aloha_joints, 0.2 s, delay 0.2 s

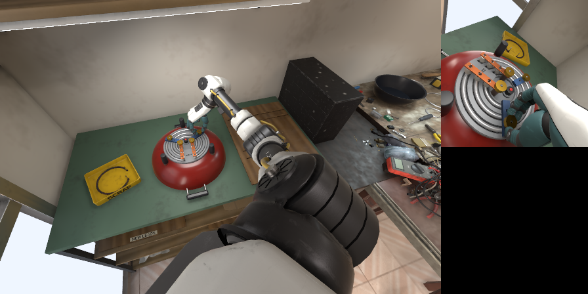R joints 28 42 69 70 -87 -66, 482 -456 129, -1 -1 -100, 57 82 -1, 16, tips 14 31 124, 23 62 125, 6 62 125, -10 40 61, -21 40 55. Torso joints 455. Base. Head -51 51. Camera 40 -65 732, 40 -49 -78, -78 -63 0
[0.488, 0.729, 1.208, 1.224, -1.524, -1.158, 0.17, 0.014, 0.031, 0.124, 0.023, 0.062, 0.125, 0.006, 0.062, 0.125, -0.010, 0.040, 0.061, -0.021, 0.040, 0.055, 0.455, 0.000, 0.000, 0.000, -0.890, 0.888]

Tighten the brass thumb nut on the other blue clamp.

[0.170, 0.771, 1.603, 0.902, -1.138, -0.226, 0.01, 0.018, 0.056, 0.114, 0.021, 0.048, 0.120, 0.006, 0.050, 0.119, -0.010, 0.041, 0.057, -0.021, 0.041, 0.052, 0.455, 0.000, 0.000, 0.000, -0.890, 0.888]
